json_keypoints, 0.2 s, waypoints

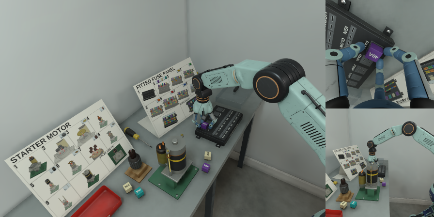R 547 -248 63, 0 -1 -100, 100 -4 0, 36, tips 0 -43 146, 15 9 147, -16 9 147. Base. Camera 224 477 774, 49 -63 -60, -83 -55 -10
{"arm": {"points": [547.6, -246.7, 182.7, 519.2, -247.1, 62.8, 575.4, -249.2, 62.7], "thumb": [0.0, -42.9, 146.3], "index": [15.5, 8.6, 147.1], "middle": [-15.5, 8.8, 147.0]}, "base": [0.0, 0.0, 0.000]}

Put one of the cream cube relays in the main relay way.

{"arm": {"points": [547.6, -246.7, 191.7, 519.4, -247.1, 71.8, 575.2, -249.1, 71.7], "thumb": [0.0, -43.2, 145.7], "index": [15.2, 8.6, 147.1], "middle": [-15.2, 8.3, 146.4]}}
